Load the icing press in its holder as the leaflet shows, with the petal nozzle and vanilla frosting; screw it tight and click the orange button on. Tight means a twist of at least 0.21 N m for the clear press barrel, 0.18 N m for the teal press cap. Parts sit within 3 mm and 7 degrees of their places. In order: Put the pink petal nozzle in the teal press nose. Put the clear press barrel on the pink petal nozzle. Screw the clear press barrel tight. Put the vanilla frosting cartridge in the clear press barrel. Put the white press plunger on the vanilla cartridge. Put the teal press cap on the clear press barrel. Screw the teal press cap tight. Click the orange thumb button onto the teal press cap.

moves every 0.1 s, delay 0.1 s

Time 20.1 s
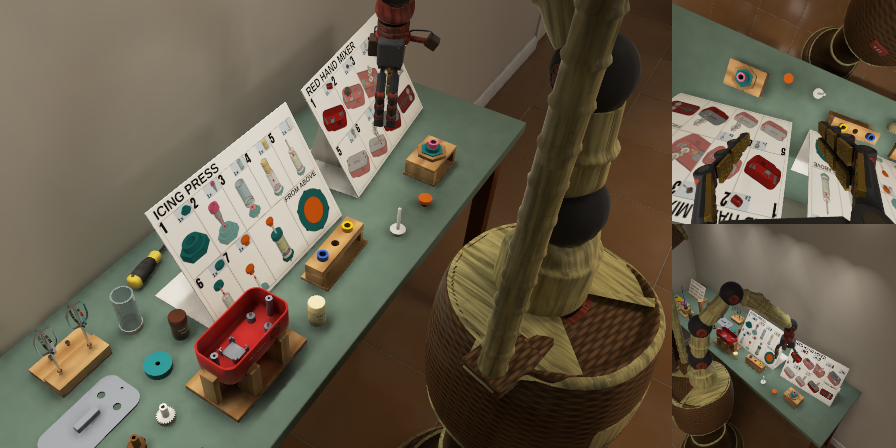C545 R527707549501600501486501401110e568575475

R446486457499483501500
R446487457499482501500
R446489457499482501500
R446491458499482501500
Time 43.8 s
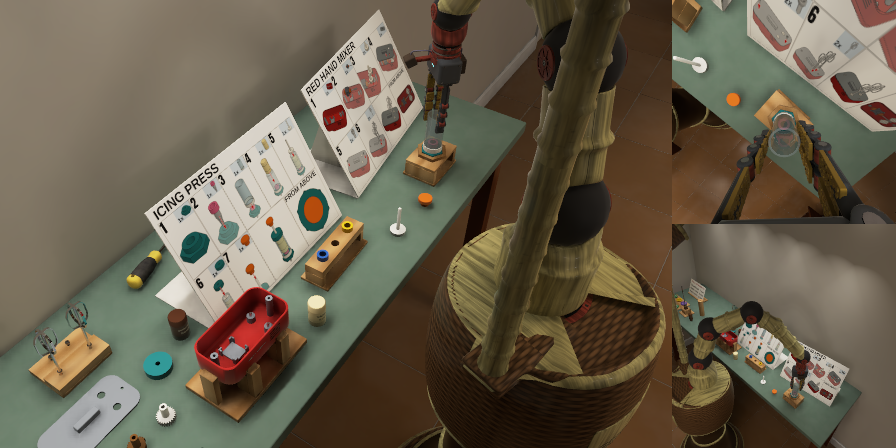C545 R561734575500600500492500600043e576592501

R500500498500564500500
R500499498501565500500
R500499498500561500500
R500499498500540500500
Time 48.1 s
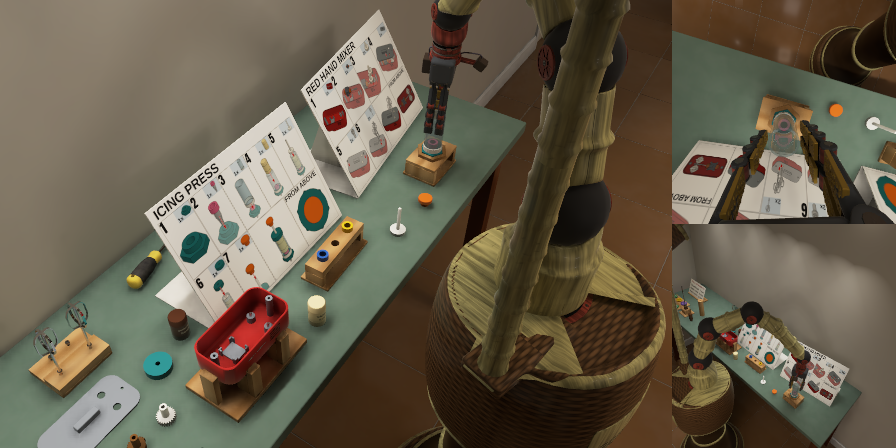C545 R561734575500600499483499401053e576592501

R500498498500440500500
R500498498500453500480
R500498499500474500500
hold
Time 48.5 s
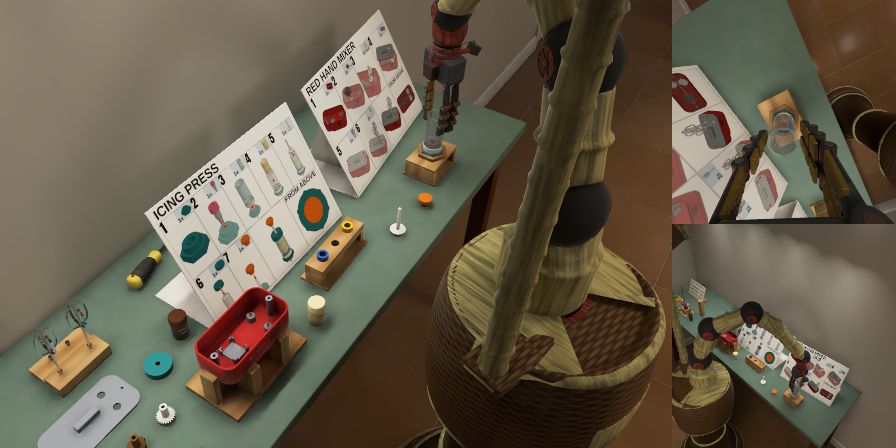C545 R561734575500600500558500418053e576592501

hold
hold
hold
hold
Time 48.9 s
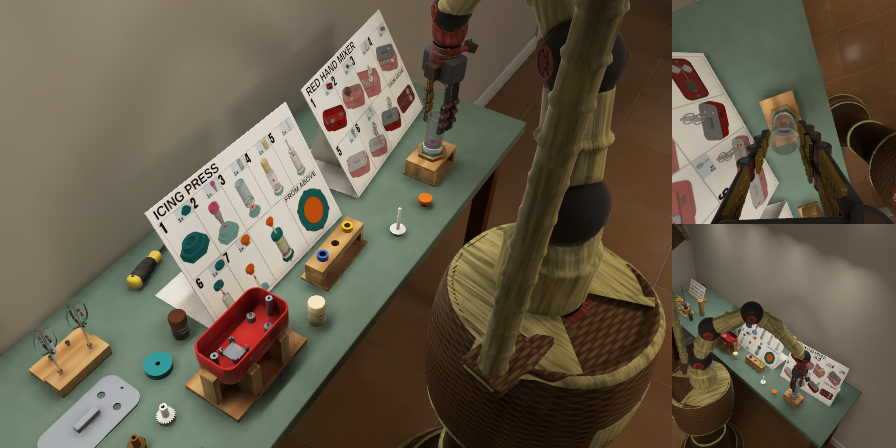C545 R561734575500600499563500422043e576592501

hold
R500498498500512500500
R500499499500534500500
R500499499500551500500
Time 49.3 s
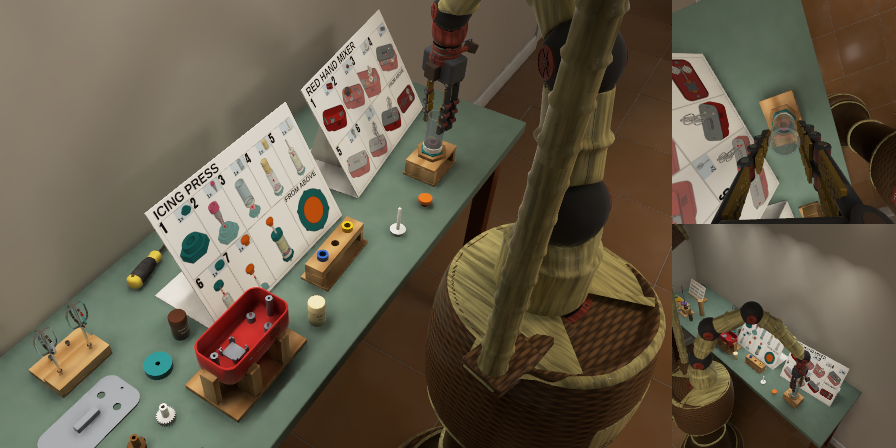C545 R561734575500600500559500420042e576592501

R500499499500558500500
R500499498500558500500
R500500498500558500500
R500500498500558500500
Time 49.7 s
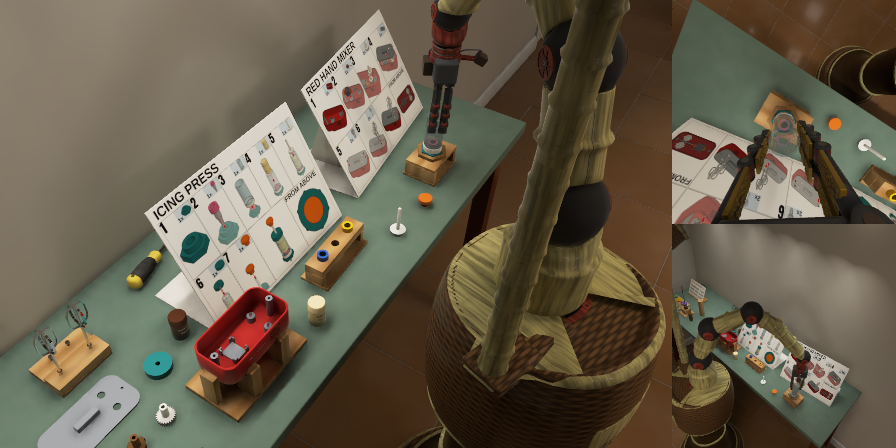C545 R561734575500600499489499401042e576592501

R500500498500559500500
R500500498500559500500
R500500498500558500500
R500500498500558500500
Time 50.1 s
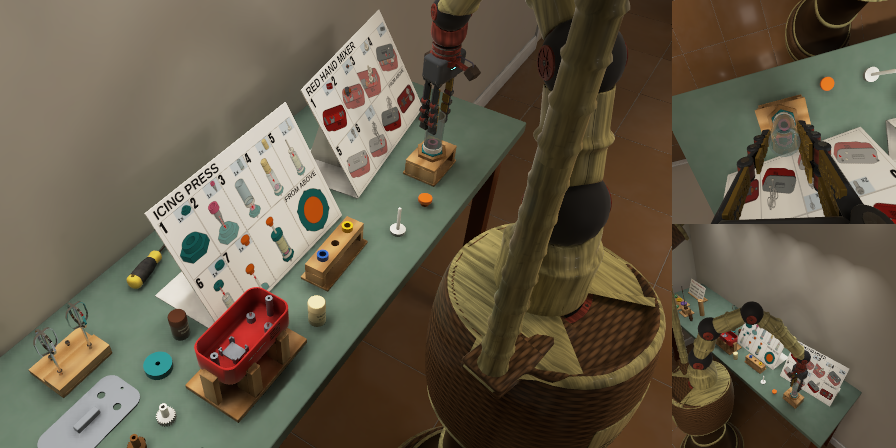C545 R561734575500600500421500439042e576592501

R500500498500559500500
R500500498500559500500
R500500498500559500500
R500500498500559500500
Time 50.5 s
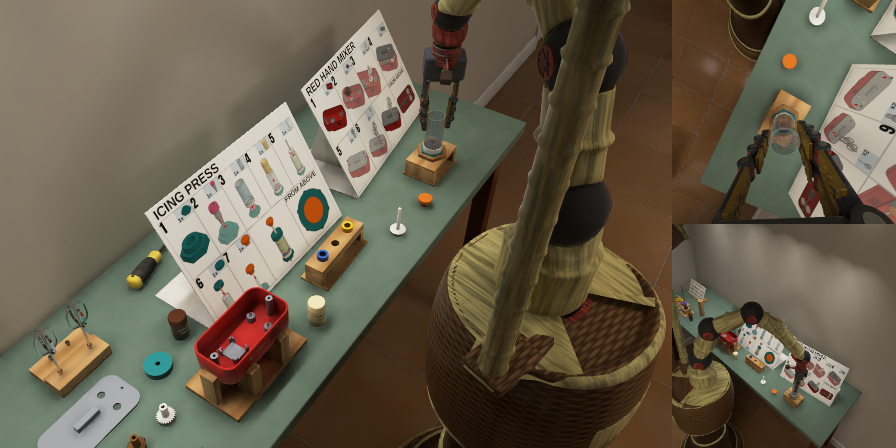C545 R561734575500600500401500515042e576592501

R500499499500560500500
R500499498500560500500
R500499498501560500500
R500499498501556500500
